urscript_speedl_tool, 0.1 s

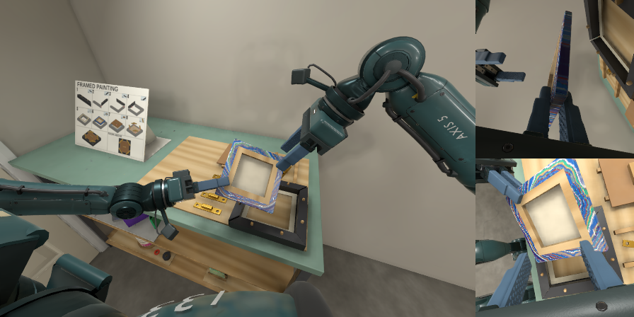R 104 222 293, -48 86 17, 33 0 94, 60. L -35 302 288, 96 3 29, -20 78 59, 12. Base. Camera 462, 0 62 78, 100 0 0

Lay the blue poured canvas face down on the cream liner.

speedl(in_tool([0.000, 0.000, 0.000, 0.00, 0.00, 0.00]), a=5) # right
rq_move(117) # right
speedl(in_tool([0.045, -0.017, 0.144, 0.11, 0.21, -1.42]), a=5) # left
rq_move(239) # left
set_base([0.000, 0.000, 0.00])
